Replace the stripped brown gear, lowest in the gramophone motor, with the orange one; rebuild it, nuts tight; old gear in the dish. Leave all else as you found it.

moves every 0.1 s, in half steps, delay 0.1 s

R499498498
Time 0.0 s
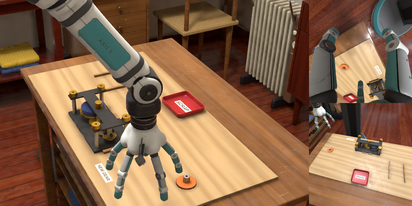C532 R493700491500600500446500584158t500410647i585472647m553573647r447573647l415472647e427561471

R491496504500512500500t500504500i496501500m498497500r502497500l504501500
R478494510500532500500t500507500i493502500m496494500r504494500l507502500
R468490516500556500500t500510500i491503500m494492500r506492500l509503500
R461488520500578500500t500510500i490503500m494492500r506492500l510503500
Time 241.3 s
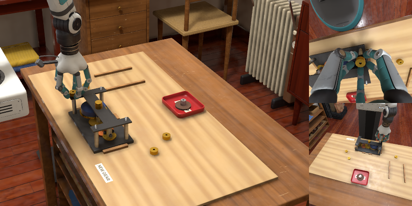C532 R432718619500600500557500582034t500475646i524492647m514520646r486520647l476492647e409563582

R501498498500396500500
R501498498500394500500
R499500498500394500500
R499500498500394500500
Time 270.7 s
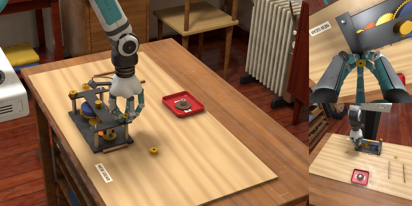C532 R478717583500600499580500560019t500483646i517494646m511515646r489514646l484495646e432566562

R498500499500608500500
R498500499500608500500
R498500499500606500500
R498500499501606498500
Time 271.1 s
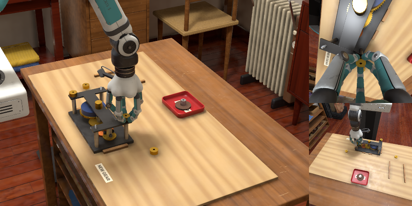C532 R477717583500600499599500484019t500483646i517494646m511515646r489514646l484495646e432566562

R498500499501606498500
R498500499502608501500
R498500499502608501500
R500500500500606500500
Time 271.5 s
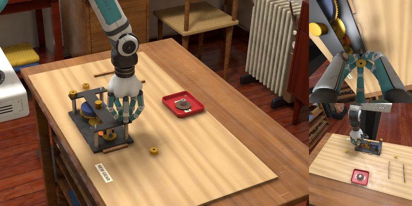C532 R477717583500600500558500419019t500483646i517494646m511515646r489514646l484495646e432566562

R500500500500606500500
R500500500500606500500i472514479m481474476r522476478l531505478
R501500498500606500500
R501500498500606500500t500519489i474511482m482476479r520477480l528505481
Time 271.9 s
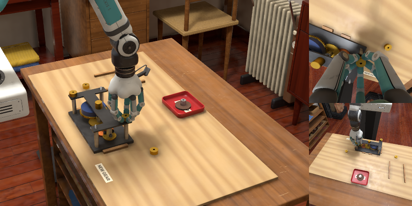C532 R477717583499600500483500401019t500483646i517494646m511515646r489514646l484495646e432566562

R499500498500596500500t500509495i488507493m491488492r510489492l514502492
R499500498501580498500t500499500i500501500m500500501r500499500l501500500
R499502498498550499500i501500500m500501500r500501500l499500500
R498502499500520500500m500501500
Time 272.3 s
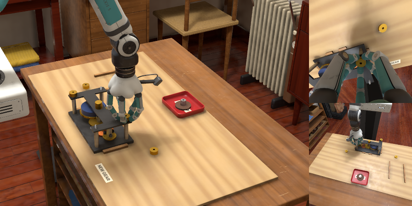C532 R478717583500600501423500436021t500482646i518494646m511515646r489515647l483495647e432566562

R498502499500504500500t500500499i500500499m500501499r500500499l500500499
R499500498t500498499i501500499m500501499r499501499l499499499
Rt500494499i504499499m503504499r496504499l494497499
Rt500493500i505499500m503505500r496505500l493497500
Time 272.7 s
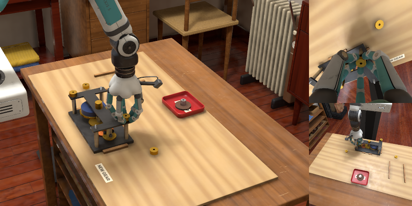C532 R478718583500600500418500443025t500481646i520493646m513517646r488516646l482495646e432566563

R499498498500496500500t500496501m503504501r497504501l495498501
R499498498500474500500i502500501m501501501r499502501
R501498498500448500500i500500501
R501498498500422500500m499499500
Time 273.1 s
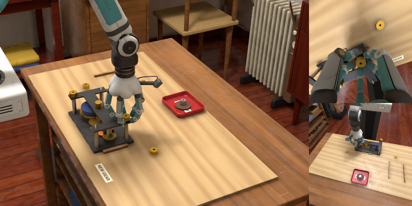C532 R477718583500600500423500437036t500475646i525492646m515521646r485520647l476492647e432566563

R499498498502402501500i499500500
R499498498502394501500
R499498496500394500500
R499498496500394500500
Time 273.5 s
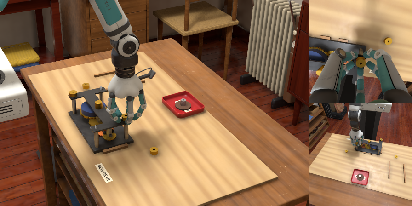C532 R478718583500600500479500402035t500475647i524492647m515520646r485521647l476492647e432566562

R499498498500394500500
R501498498502394501500
R501498498502392501500
R499498498500392500500
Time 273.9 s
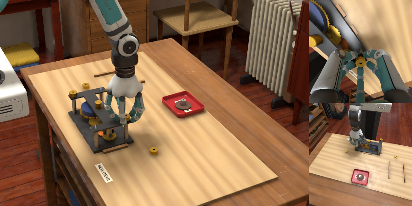C532 R478718583500600500546500411035t500475647i524492647m515520646r485521647l476492647e432566562

R499498498500394500500
R498498499500394500500
R499498498500394500500
R499498498500394500500
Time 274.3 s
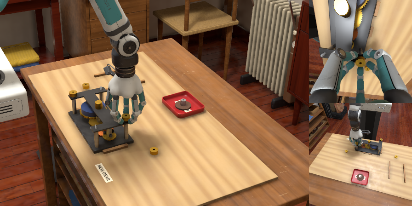C532 R478717583500600500598500480035t500475647i524492647m515520646r485521647l476492647e432566562

R501498498500394500500
R501500498500392500500
R499500498500392500500
R499498498500394500500
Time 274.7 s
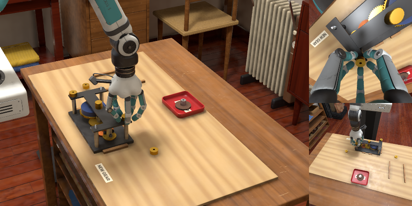C532 R478718583500600499583500556035t500475647i524492647m515520646r485521647l476492647e432566562

R499498498500394500500
R499498498500392500500
R499498498500392500500
R501498498500394500500t500501500i498501500m500499500r501498500l502500500
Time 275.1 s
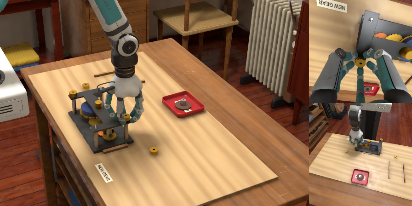C532 R478718583500600500517500598035t500475647i524492647m515520646r485521647l476492647e432566562

R500498500500394500500t500505500i495502500m497496500r503496500l505502500
R498498499500394500500r503496500
R499498498500406500500t500505500i495502500m497496500r504495500l505502500
R499498498500424500500t500505500i495502500m497496500r504495500l506502500
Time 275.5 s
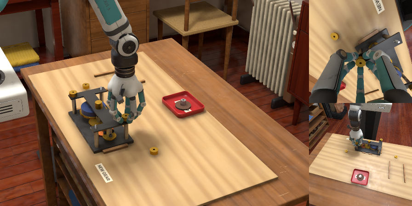C532 R478717583501600500442500582028t500479647i521493647m513518647r487518647l479493647e432566562

R499500498500456500500t500501500i494502500m497496500r502497500l506502500
R499500498500488500500t500502499i497500499m499498499r502497498l503501499
R499500498500522500500t500507496i491502495m495492495r507492494l509503495
R499500498500552500500t500512493i485504490m492487491r511486490l515505490
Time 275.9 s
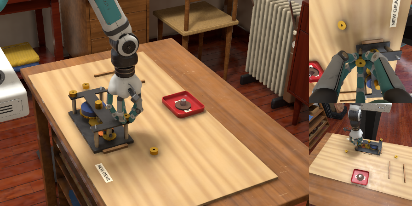C532 R478717583501600500417501556024t500480647i518495648m511516647r488516648l482494648e432566562

R499500498500578500500t500514492i482506488m490485489r512483488l519506488
R499498498500596500500t500513493l518505489
R499498498500604500500r510483489
R499498498500606500500i484508490m490487491r509483489l518504489
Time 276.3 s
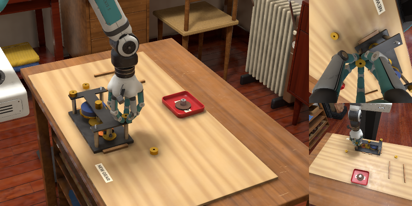C532 R478718583500600500449501586021t500482646i516494646m511514646r490516647l483495647e432566562

R499496498500606500500
R501498498500606500500
R501498498500606500500
R499496498500606500500i484508490r508482490
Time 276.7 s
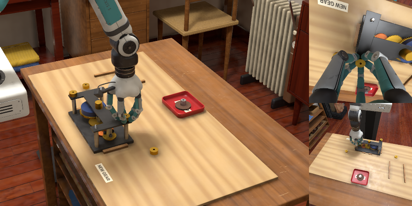C532 R478718583500600499524501597021t500482646i516494646m511515646r490516647l483495646e432566563

R499498498501608498500
R499498498501608498500
R501496498500606500500
R501498498502606501500
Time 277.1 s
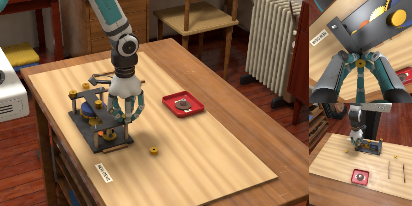C532 R477718583500600499591500542021t500482646i517494646m510515646r489515647l483495646e432566563

R499498498500606500500
R499496498500606500500
R499498498500606500500
R499498498500608500500
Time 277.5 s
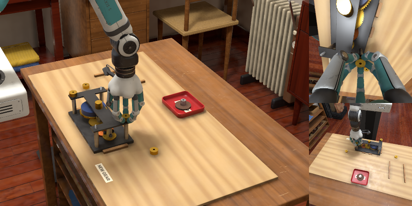C532 R478718583500600499597500475021t500482646i517495646m510515646r489515647l483495646e432566562

R499498498500608500500
R499498498501606498500
R499498498501606498500
R499498498500606500500
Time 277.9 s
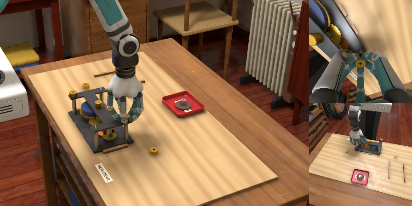C532 R478718583500600500541500409021t500482646i517494646m510515646r489515647l483495646e432566562

R499498498500606500500
R499498498500606500500i484508490m491486491r508482489l518504489
R499496498500606500500t500511494i486508491m492487492r508484490l517504490
R499498498500596500500t500505497i493503496m496494496r503492496l508502496
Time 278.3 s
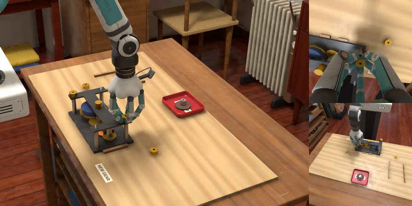C532 R478718583500600500464500407021t500482646i517495646m510515646r489515647l483495646e432566562

R499498498501578498500t500500499i500499500m501500500r501500500l500501500
R499496498501550498500t500499500r500501500l499500500
R499498498500520500500i501500500m500501500r500501500
Rt500499500m500501500r499500500l500499500
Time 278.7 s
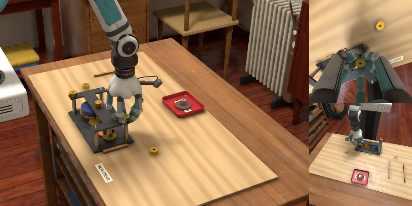C532 R478718583500600500419501441024t500480646i518493647m512516646r489517647l481494647e432566562

R499498498500500500500i502501499m500502499r498501499l499499499
Rt500496499i504500499m502504499r497503499l496498499
Rt500496500i505500499m502503500l496498499
R500498500500498500500t500498500i504499500r498503500
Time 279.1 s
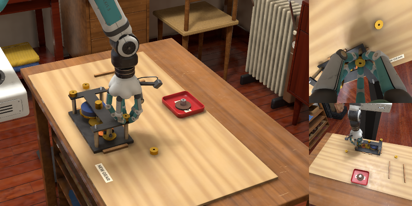C532 R478718583500600500418500443027t500478646i520493646m512517645r487518647l480494646e432566562

R500498500500478500500m501501501
R501498498500450500500t500500501m501501501
R499498498500422500500
R499498498500404500500t500499500
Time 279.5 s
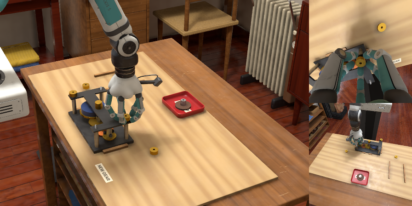C532 R478718583500600500430500429033t500476646i523493646m513520646r486520647l477492646e432566562

R499498498500396500500i500500501m501500500
R501498498502392501500
R500498500502392501500
R499498498500392500500
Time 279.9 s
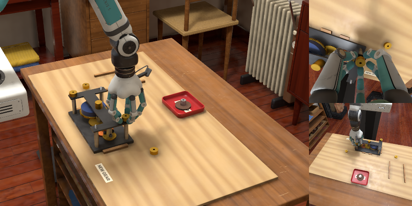C532 R478717583500600500497500400034t500475646i524492647m514520647r485520647l477492646e432566562

R499500498500392500500
R499500498500392500500
R501498498500392500500
R498498499500392500500
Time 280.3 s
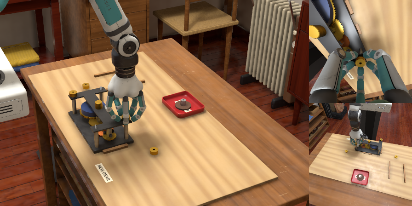C532 R478718583500600500570500429034t500475646i524493647m514520647r485520647l477492646e432566562

R498498499500392500500
R499498498500392500500
R501498498500394500500
R501498498500394500500
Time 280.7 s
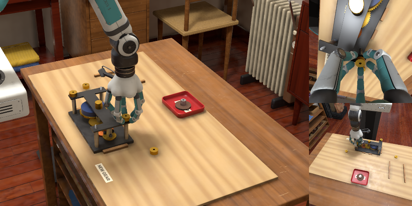C532 R478718583500600500600500491034t500475646i524493647m514520647r485520647l477492646e432566562

R499498498500392500500
R499498498500392500500
R499498498499392502500
R499500498499392502500
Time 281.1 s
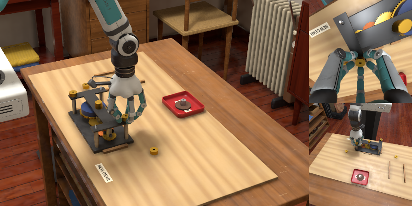C532 R478717583500600500576500565034t500475646i524493647m514520647r485520647l477492646e432566562

R499500498500392500500
R499498498502392501500
R501498498502392501500i498500500m499499500r500499500
R501498498500394500500t500504500i495501500m497497500r502496500l503501501
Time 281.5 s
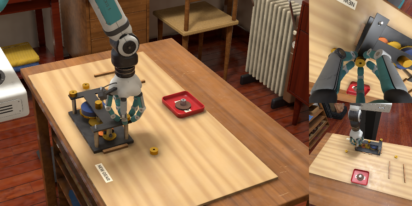C532 R477718583500600500496500600034t500475646i524493647m514520647r485520647l477492646e432566562

R499498498500396500500i494502500m497496500r503496500
R498498499500406500500t500504500i494502499m497496500r503496500l504502500
R499498498501422498500t500505500i494502500m497496500r503496500l505502500
R499498498501448498500i499500500m499498500r503496500l505502500
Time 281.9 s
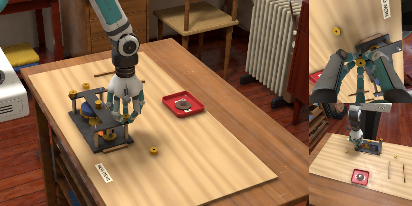C532 R478717583500600500429500570026t500479646i519494647m512517647r488517647l479493647e432566562

R501498498500480500500t500499500m500500499r503496500l503501500
R500500500500516500500t500503498i493501496m497494497r503496497l505502497
R499500498500546500500t500508495i486504492m493489493r507491493l511504493
R499500498500572500500t500510495i484505491m491487492r507489492l513504492
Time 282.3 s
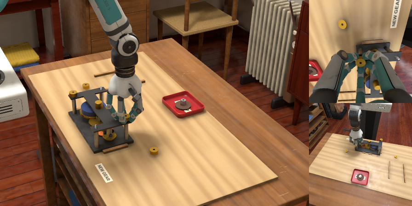C532 R478717583500600500415500553024t500480647i519494648m512517647r489515648l481494648e432566562

R501498498500594500500t500509496i485506492m491489493
R499498498500604500500t500509496m491488493r507489493l513504493
R499498498500608500500t500510495i483506491m490487492r508487492l514505492
R499498498500608500500t500512494i481507489m488485490r509485490l517506490
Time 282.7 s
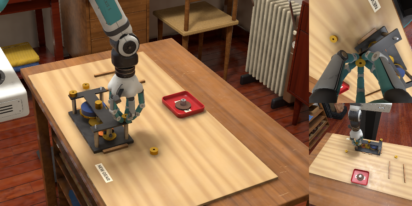C532 R478718583500600499468501595021t500481646i517495647m511515646r490515646l482494646e432566563

R499498498501608498500
R499498498501608498500
R499498498500608500500m489484489r510485490
R499498498500608500500
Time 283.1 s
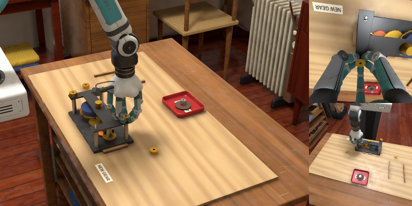C532 R478718583500600500546500589021t500482646i517495647m510515646r490514646l483494646e432566563

R499498498500606500500
R499498498500606500500
R499498498500608500500
R499498498500608500500
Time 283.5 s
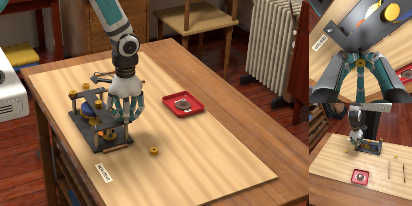C532 R478718583500600499595501530020t500482646i517495647m510515646r490514646l483494646e432566563

R499498498501608498500
R498498499501608498500
R498498499500608500500
R499498498500608500500
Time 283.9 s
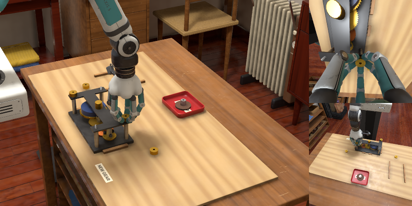C532 R478718583500600500588500452021t500482646i517495647m510515646r490514646l483494646e432566562

R499498498500606500500
R498498499500606500500
R498498499500608500500
R498498499500608500500
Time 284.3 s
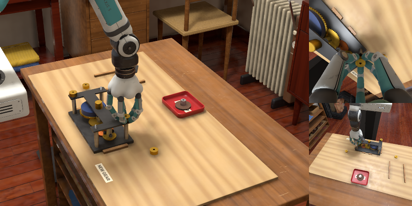C532 R478718583500600500527500404021t500482646i517495647m510515646r490514646l483494646e432566562

R498498499500608500500
R501498498500608500500
R501498498500598500500t500506497i490503495m494491495r505492496l508504496
R498498499500582500500t500501500i500500501m500500501r501500500l501500500
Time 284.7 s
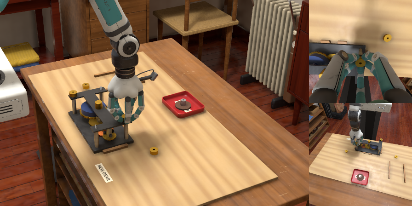C532 R478718583500600500459500409021t500482646i517495647m510515646r490514646l483494646e432566562

R498498499500556500500t500499500i501500500m500501500r500501500l499500500
R499498498500526500500
Rt500499499i500500499m500500499r499500499l499499499
Ri501500499m500501499r499500499
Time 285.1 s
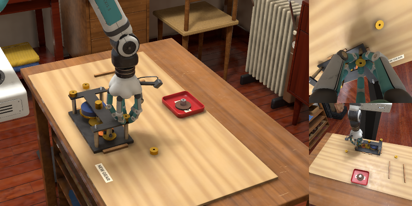C532 R478718583500600500418500442024t500480646i519494648m512517647r489516647l481494647e432566562

Rt500496499i504499499m502503499r497503499l496498499
Rt500495500i504499499m502503499
Rt500496500i503499500m502503500l497499500
R500498500500480500500t500499501i503499501r498502501l498500501
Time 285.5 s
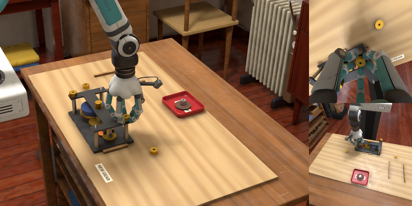C532 R478718583500600500418500442031t500476646i522493646m513519646r487519646l478492646e432566562

R500498500500450500500
R499498498500424500500
R499498498500406500500m501500500
R499498498502396501500
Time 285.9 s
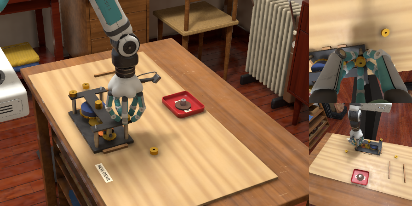C532 R478718583500600500449500414033t500476646i524493647m514520646r486520647l476492646e432566562

R501500498502394501500
R501500498500394500500
R499498498500392500500
R499498498502392501500
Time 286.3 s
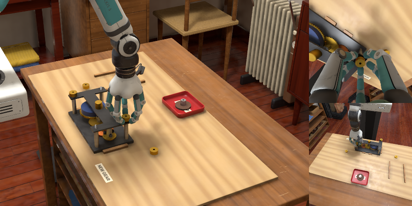C532 R478718583500600500525500403034t500476647i524493647m515520646r486520647l476492646e432566563

R499498498502394501500
R499498498500394500500
R499498498500394500500
R501498498500394500500
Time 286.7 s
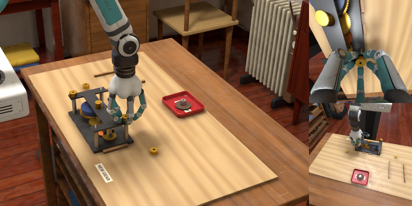C532 R478718583500600500587500450034t500476647i524493647m515520646r486520647l476492646e432566562

R501498498500392500500
R498498499500392500500
R498500499502394501500
R499500498502394501500
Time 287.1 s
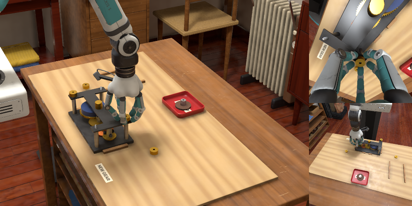C532 R478718583500600499596500527034t500476647i524493647m515520646r486520647l476492646e432566563

R501498496500394500500
R499498498500392500500
R498498499500392500500
R499498498500394500500
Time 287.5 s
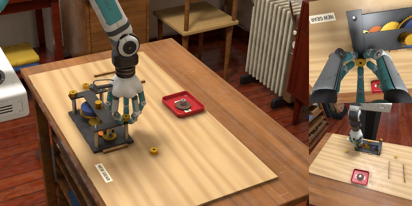C532 R478718583500600500548500588034t500476647i524493647m515520646r486520647l476492646e432566562

R501498498500394500500t500501500i497500499m500499500r501499500l501500500
R499498498500394500500t500505500i494501499m498497500r503496500l504501500
R499498498500394500500l505501500
R499498498500404500500t500505500i495502500m497497500r503496500l505502500
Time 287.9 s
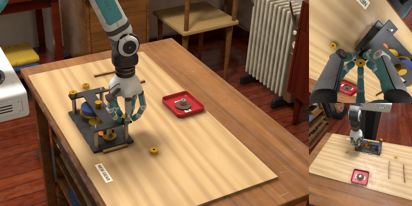C532 R478718583500600500471500596029t500478647i521493646m514519646r487518647l478493647e432566562

R501498498500418500500t500505500i496502500m497496500r503495500l505502500
R500500500500448500500t500499500i496502500r503495500l505502500
R498500499502482501500t500501499i498500499m500499499r501498499l502501499
R499500498502520501500t500506497i490502495m496493496r505493495l508503496
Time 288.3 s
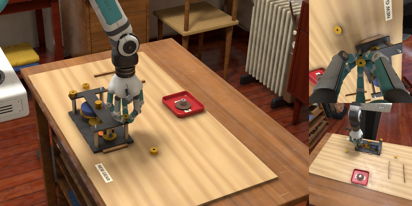C532 R478718583500600500429500570024t500480647i519495648m512517647r489515648l482493648e432566563

R499500498500552500500t500512494i484504491m492488492r509489491l514506491
R499498498500578500500t500514493i481506489m489486490r512485489l518507489
R499498498500596500500
R499498498500604500500r510486490l516506490
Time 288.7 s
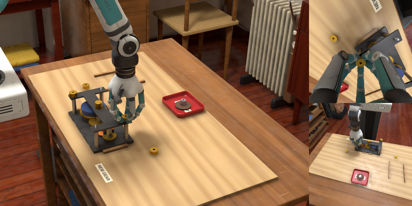C532 R478718583500600500465500594021t500482646i517495647m512515646r490515646l483494646e432566562

R498498499500606500500r510485490
R498498499500606500500
R498498499500606500500
R498498499500608500500
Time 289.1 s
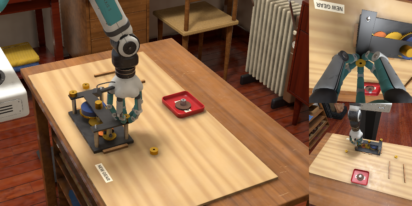C532 R478718583500600500542500591021t500482646i517495646m512515646r490514646l483494646e432566562

R498498499500608500500
R500498500500606500500
R500498500500606500500
R500498500500606500500
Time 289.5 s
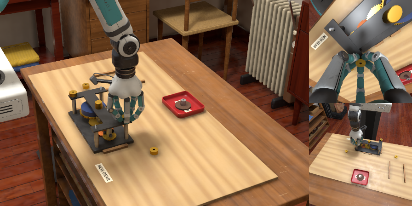C532 R478718583499600500594501534021t500482646i517495646m511515646r490514646l483494646e432566562

R500498500501606498500
R500498500501608498500
R500498500500608500500
R501498498500606500500i482504489m490487491
